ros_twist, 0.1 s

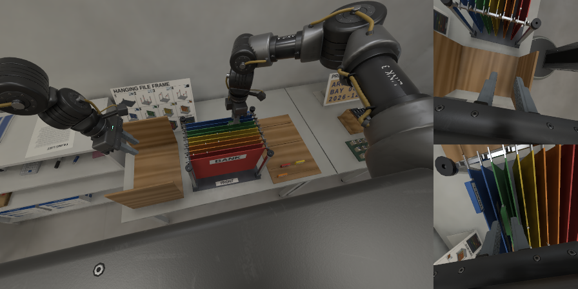R 553 -187 300, 0 0 -100, -100 2 0, 20. L 449 198 375, -1 -34 -94, -100 2 0, 31. Base. Head -12 59. Camera 117 -14 859, 50 -11 -86, -21 -98 0

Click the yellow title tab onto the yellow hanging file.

right_twist: {linear: {x: -0.056, y: -0.155, z: 0.095}, angular: {x: 0.00, y: 0.00, z: 0.00}}
right_gripper: {position: 0.024}
left_twist: {linear: {x: 0.000, y: 0.000, z: 0.000}, angular: {x: 0.00, y: 0.00, z: 0.00}}
left_gripper: {position: 0.031}
cmd_vel: {linear: {x: 0.000, y: 0.000}, angular: {z: 0.00}}
head: {pan: 0.00, tilt: 0.00}
